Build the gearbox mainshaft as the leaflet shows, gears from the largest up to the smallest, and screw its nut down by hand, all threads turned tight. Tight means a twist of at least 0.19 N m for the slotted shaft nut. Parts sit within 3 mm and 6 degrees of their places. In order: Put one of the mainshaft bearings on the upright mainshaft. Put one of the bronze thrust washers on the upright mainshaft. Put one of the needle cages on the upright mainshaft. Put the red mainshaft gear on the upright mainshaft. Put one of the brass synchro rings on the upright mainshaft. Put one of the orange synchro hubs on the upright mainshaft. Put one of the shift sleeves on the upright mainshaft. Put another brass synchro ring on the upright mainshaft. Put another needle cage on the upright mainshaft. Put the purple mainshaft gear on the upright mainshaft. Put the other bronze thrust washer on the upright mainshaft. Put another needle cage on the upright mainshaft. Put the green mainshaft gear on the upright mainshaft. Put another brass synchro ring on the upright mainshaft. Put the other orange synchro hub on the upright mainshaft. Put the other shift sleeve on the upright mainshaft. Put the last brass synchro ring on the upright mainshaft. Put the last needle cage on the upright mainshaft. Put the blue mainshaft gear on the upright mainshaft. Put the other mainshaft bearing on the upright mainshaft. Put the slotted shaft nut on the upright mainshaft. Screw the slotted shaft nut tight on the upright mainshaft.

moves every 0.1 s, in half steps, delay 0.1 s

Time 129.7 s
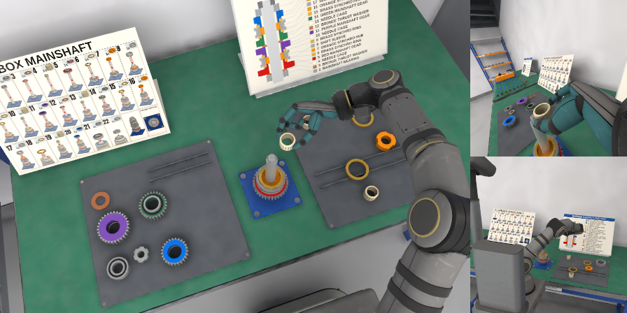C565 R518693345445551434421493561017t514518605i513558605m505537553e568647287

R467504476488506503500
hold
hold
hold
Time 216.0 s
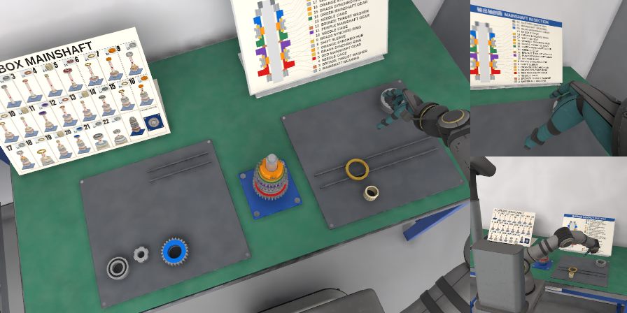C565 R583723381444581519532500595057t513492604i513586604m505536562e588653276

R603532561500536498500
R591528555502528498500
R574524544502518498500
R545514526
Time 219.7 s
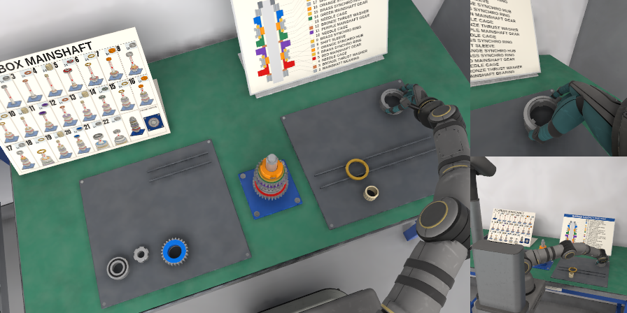C565 R597744399450581530553501585042t512502605i513576605m505537555e583679293

R492464496t502522499i502479499m500501499
R481448487500498500500t502523499i502478499m500501499
R467438476500494500500
R446432463500488500500
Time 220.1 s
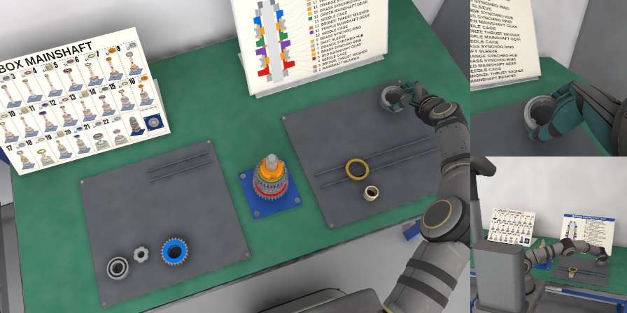C565 R595739398450581530553501585042t513502605i513576605m505537554e583674292

R428430450500482500500
R415430442500476500500
R411430438500472500500
R407430437500468500500
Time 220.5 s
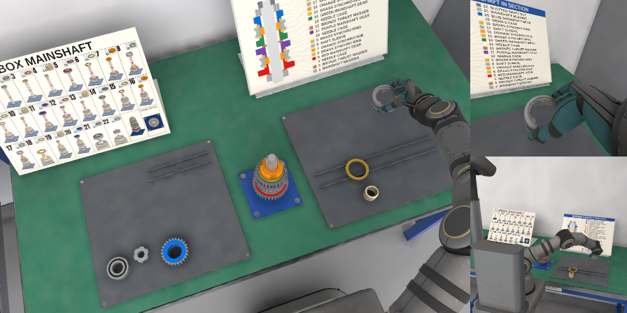C565 R584727390448581526544500590043t513502605i513576605m505538553e584658284

R407432437498466500500
R407432437498466502500
R407432437498464502500e490454453
R407432437500464502500
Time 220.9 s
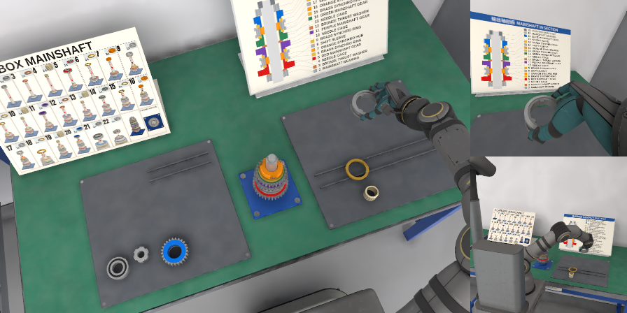C565 R567715379444581515526500597043t513502605i513576605m505538553e582646275

R407432437500462500500
R407430439498462502500
R407430439498464502500
R407434437498464502500
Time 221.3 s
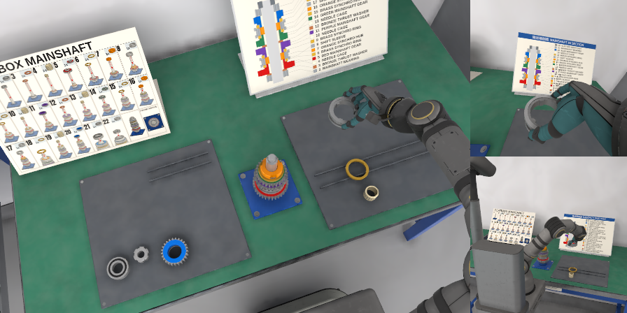C565 R550703367442581502504500600043t513502605i513576605m505538553e579638267

R403438435500466502500
R399450435500466502500
R397464433500470502500
R397484433498472502500
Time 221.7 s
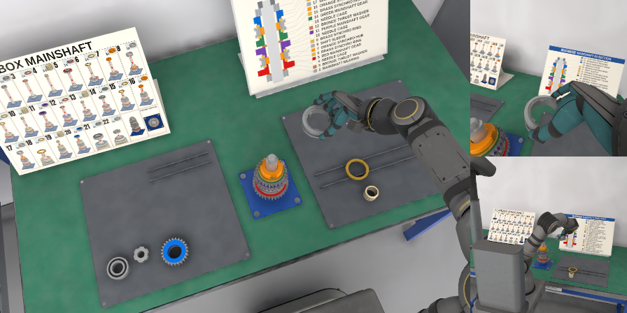C565 R533692355443581490483500599043t513502605i513576605m505538553e573631260

R401498433498476502500
R417506444500482500500
R436508455500488500500
R463506474
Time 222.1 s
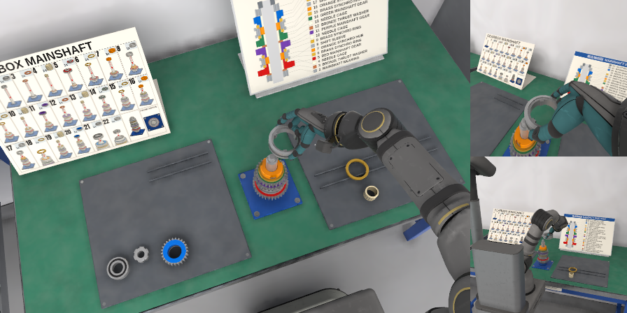C565 R515691343445581481468501595043t513502605i513576605m505538553e568628256

Rt502522499m500500499
R496500498
hold
hold
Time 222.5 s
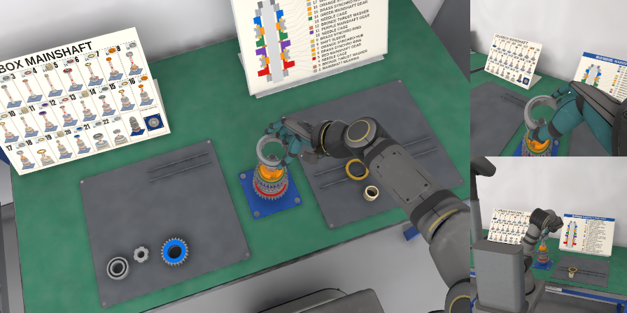C565 R510692339445581480466501594043t513502605i513576605m505538553e567627255

R500498502500492500500
R500498502500486500500
R500500500500480500500
R500502500500478500500
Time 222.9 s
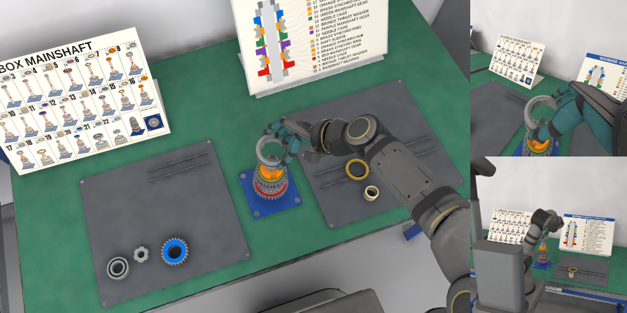C565 R510692339446581477461501592043t513502605i513576605m505538552e568628256

R500502500500478500500
R500506500500480500500
R500518500
R500536500500494500500
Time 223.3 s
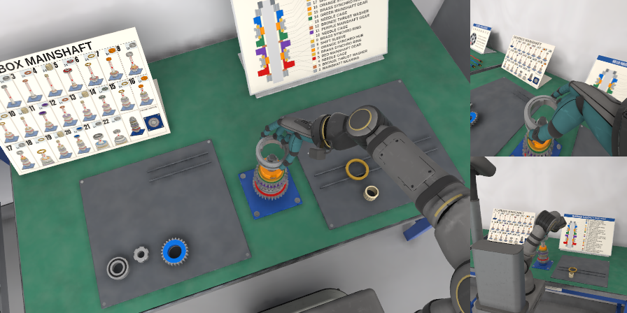C565 R510693339450581470449501586043t513502605i513576605m505538552e571631261

R500554500
R500566500
R500560502
R500550500
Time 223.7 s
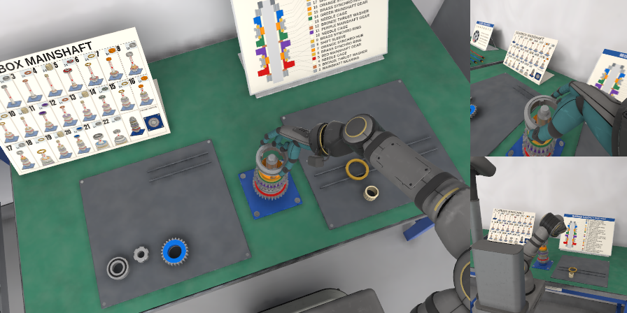C565 R510703339450581469448501585043t513502605i513576605m505538552e574634265

R500536500
R502528500
R502522502
R500520500
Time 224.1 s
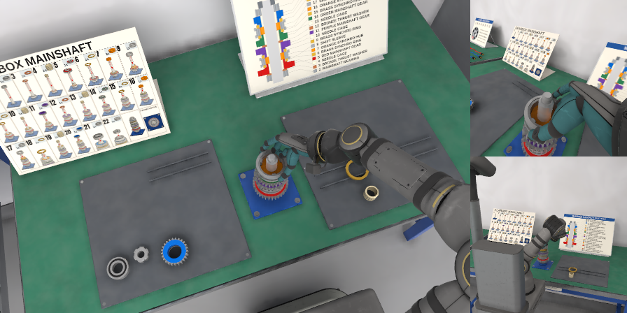C565 R510710339450581469448501585043t513502605i513576605m505538552e577637269

R500514500
hold
hold
hold
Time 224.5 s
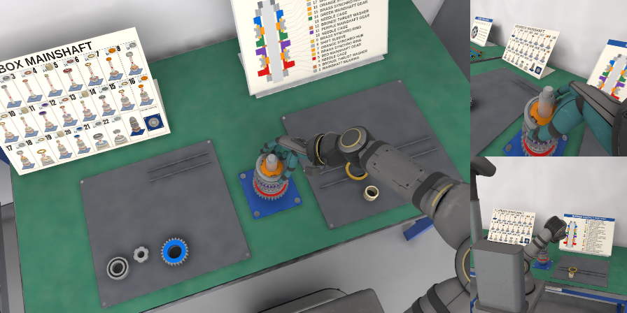C565 R510713339450581469448501585043t513502605i513576605m505538552e578639270

Rt502517500i500483500
Rt501506500i500494500
Rt500499500i500501500
Rt500499500i501501500
Rt500499500i501502500
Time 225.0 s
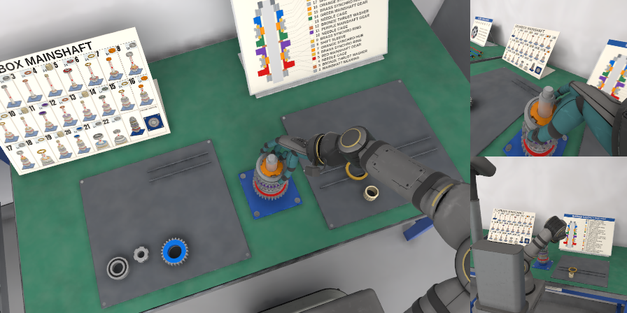C565 R510713339450581469448501585045t513500604i512577605m505538552e578639270

Rt500498500
Rt500495500i500506500m500500502
Rt500495500m500499505
Rt500497500m500499507
Rm500499506
Rm500500505
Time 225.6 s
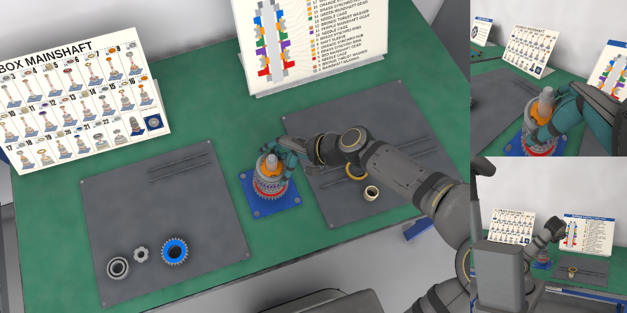C565 R510713339450581469448501585054t513494604i512585605m505536558e578639270

hold
Rm500500502
hold
Rm500500501
hold
R502498502
R512482509
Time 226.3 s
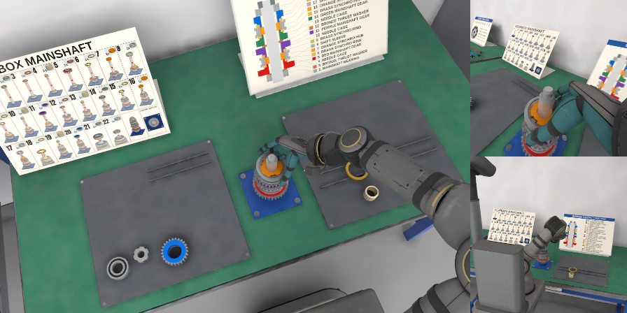C565 R510713339450581469448501585053t513495605i512585605m505536562e578639270

R525466515t500501500i500497501
R549462528500498502500i500498500
R570472538498498502500t500501500
R590496538498496504500
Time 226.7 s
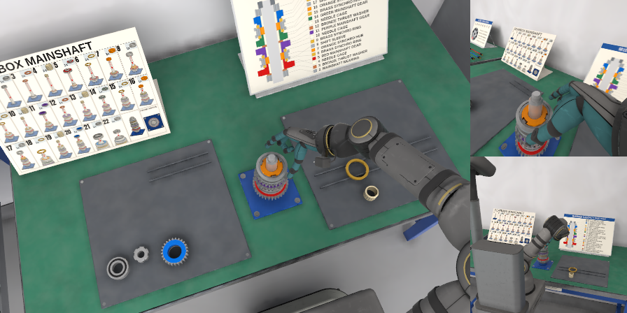C565 R515708342450581469447500585051t513496605i512582605m505536562e578638269

R600520535496496506500
R607540529496494506500
R605550525496494506500
R603552521496492506500
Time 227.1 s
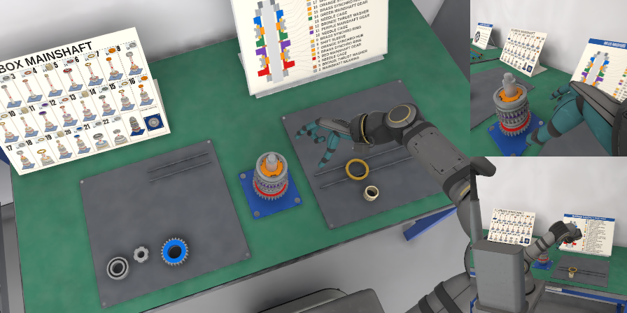C565 R534711348448578465445500583051t513496605i512583605m505536562e584644272

R603554521496492506500
R603554521496494506500
R603554521496494506500
R603554521496494504500
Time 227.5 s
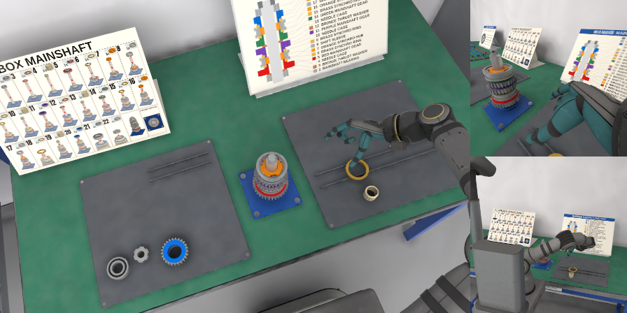C565 R553721352447575461441500581051t513496605i512583605m505536562e590657277

R599552521498494504500
R585546518
R567536513498498502500
R542522508
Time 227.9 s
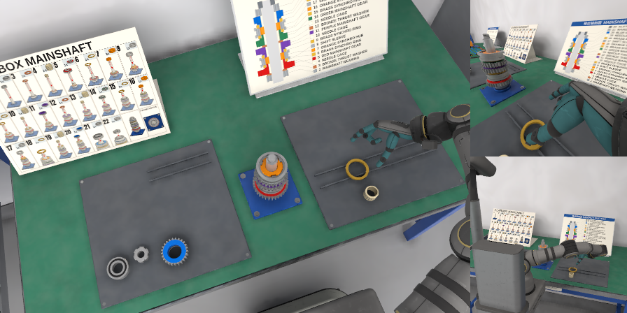C565 R570730355446573458439500579051t513496605i512583605m505536562e592671283

hold
hold
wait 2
Rt500499500i500501500
Rt500497500i500503500
